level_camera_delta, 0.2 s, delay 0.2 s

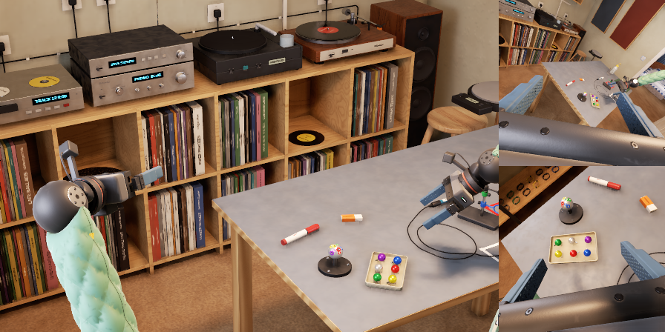R 444 1016 1723, -72 68 10, 14 0 99, 110. L -232 674 1286, 41 20 89, 89 -29 -34, 110. Camera 1185, -1 45 89, 100 1 0

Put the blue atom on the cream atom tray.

done
